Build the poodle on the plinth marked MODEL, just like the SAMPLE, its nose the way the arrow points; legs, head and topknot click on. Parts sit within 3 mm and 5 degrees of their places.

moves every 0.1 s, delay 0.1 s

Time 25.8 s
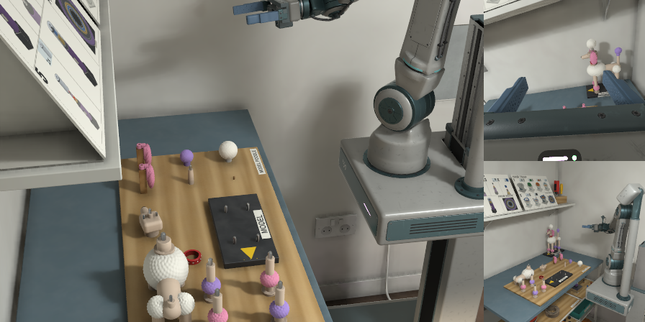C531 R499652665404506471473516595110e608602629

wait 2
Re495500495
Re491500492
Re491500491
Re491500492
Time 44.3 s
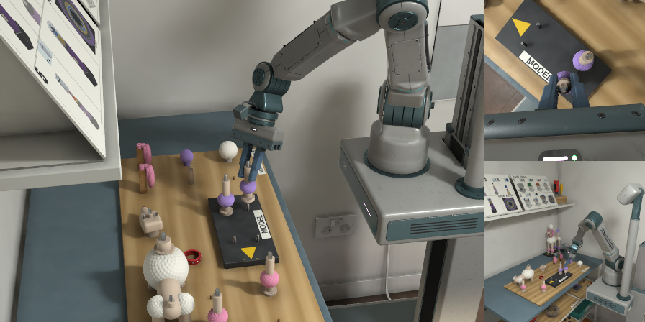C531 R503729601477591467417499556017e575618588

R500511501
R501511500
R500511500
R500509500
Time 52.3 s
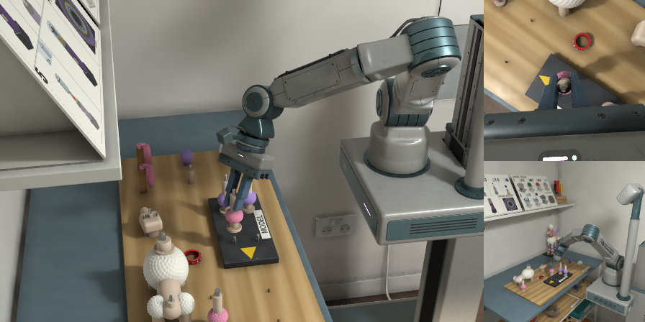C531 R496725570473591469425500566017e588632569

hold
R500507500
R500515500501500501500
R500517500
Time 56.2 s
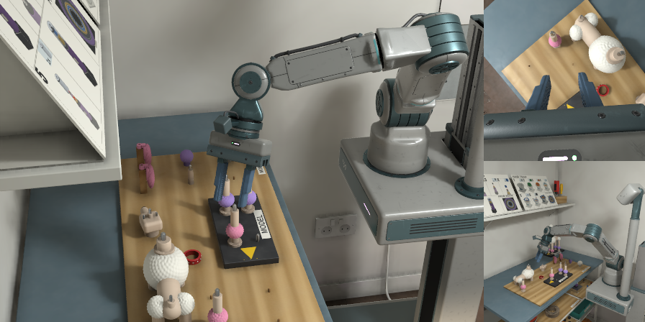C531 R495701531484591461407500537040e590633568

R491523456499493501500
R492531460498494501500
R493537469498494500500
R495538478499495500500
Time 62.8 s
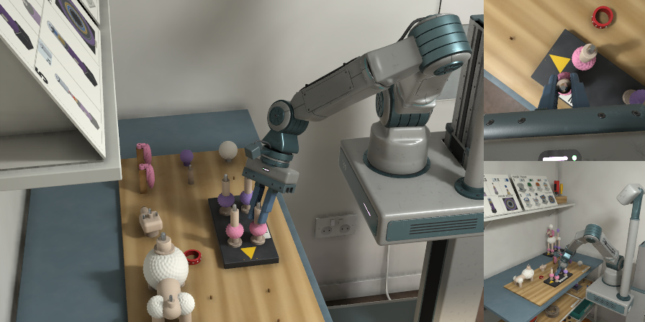C531 R509735572472589465422500562017e593631569

hold
hold
hold
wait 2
R502487503
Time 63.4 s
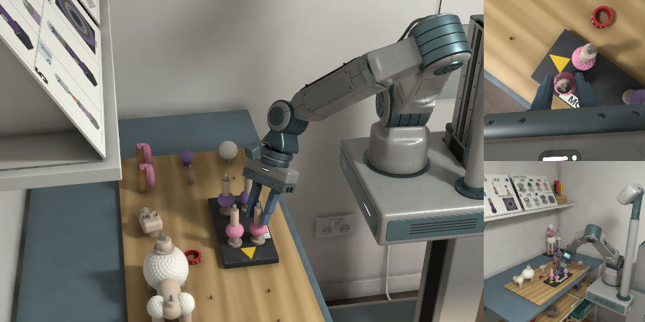C531 R509735572472589465422500562031e593631569

R504473505501499500500
R505460506503496501500
R503454504505493502540e527485518
R496453495507490503540e524493509
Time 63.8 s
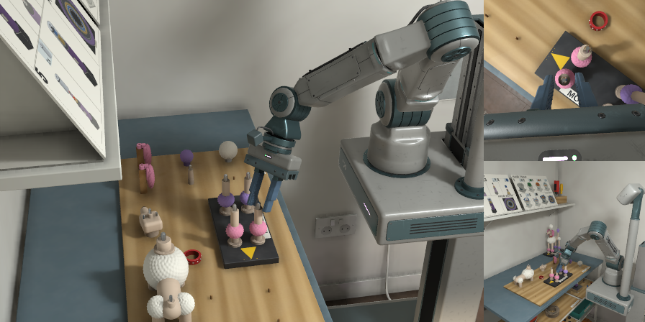C531 R510723574472590466419497559034e601623577

R489458485509488503523e514501500
R479471472510487503500e498509489
R472485463510486502500e485517480
R469497459510485502500
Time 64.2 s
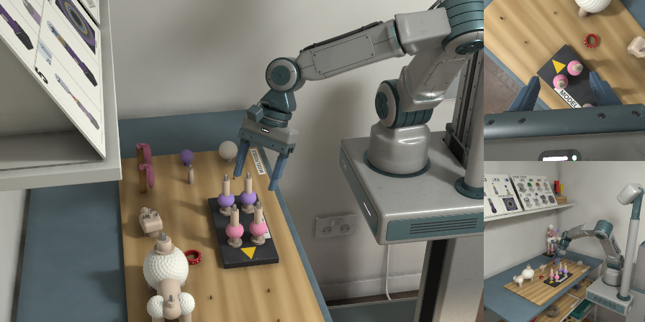C531 R505707566474593473411487543072e602627573

R469504460510485502500
R470507461510485502500
R470508460510484502500
R469508459509484502500
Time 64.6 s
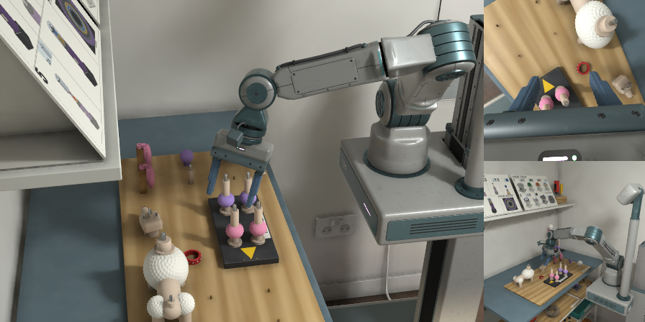C531 R492709548476596483404480519072e590637564

R468508459509485501500
R468508459509486501500
R469510459508486500500
R472517465506488500500
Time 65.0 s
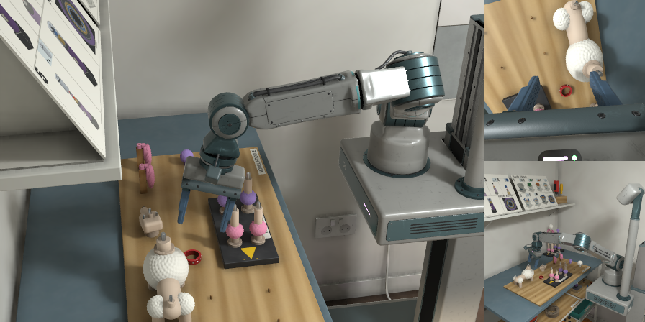C531 R477713529479597493403478492072e574651558

R476524474505491500500
R484527484503494500500
R491523493501496500500
R496513499
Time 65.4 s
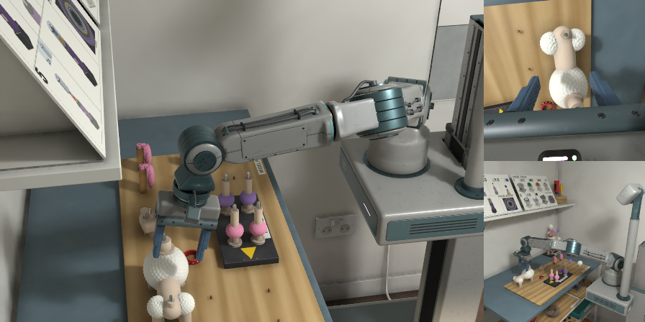C531 R470723521480598496404480482072e564661556

hold
R500501500
hold
R500501500
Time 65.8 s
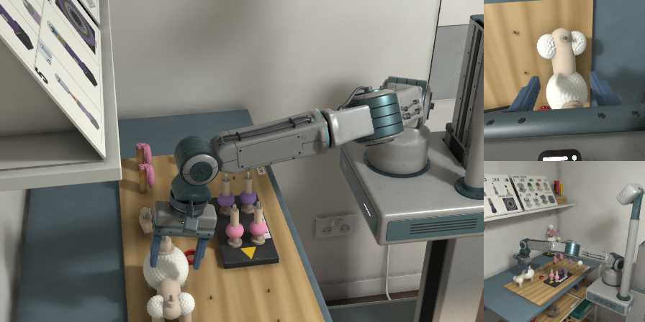C531 R470725521480598496404479481072e563662556

R499508500
R497518500
R494527500500501501500
R493530500
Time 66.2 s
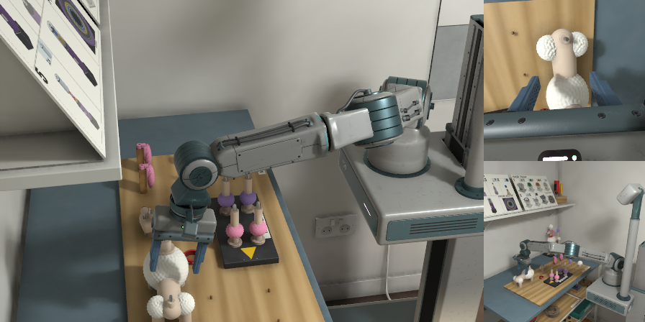C531 R468732521479598496404479481072e562665555

R494530500500500500500
R494527499
R495522499
R497516499
